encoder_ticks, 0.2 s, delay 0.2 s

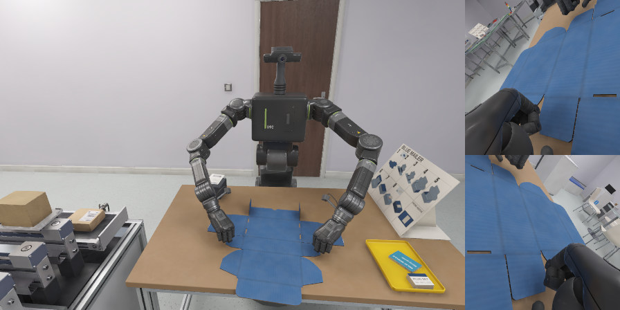R joints 54 34 -66 63 87 -41 -38, 587 -184 8, 5 7 -100, 65 75 9, 8, tips 16 17 106, 20 38 69, 6 44 74, -10 40 66, -22 39 60. L joints 68 34 -95 60 115 -30 -46, 592 176 8, 5 -7 -100, -63 77 -9, 8, tips 16 -17 107, 20 -38 69, 6 -44 74, -10 -41 66, -21 -39 60. Torso joints 349. Base. Camera 1407 0 727, -91 -17 -37, -17 98 -3
2658,2438,1300,2760,3043,1580,1618,8,16,17,106,20,38,69,6,44,74,-10,40,66,-22,39,60,2827,2439,962,2729,3353,1710,1525,8,16,-17,107,20,-38,69,6,-44,74,-10,-41,66,-21,-39,60,349,0,0,2048

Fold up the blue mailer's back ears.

2651,2411,1294,2743,3021,1598,1630,9,16,17,107,20,38,69,6,44,74,-10,40,66,-21,39,59,2817,2409,954,2708,3345,1730,1534,8,16,-17,107,20,-37,68,6,-44,73,-10,-40,65,-21,-39,59,350,0,0,2048
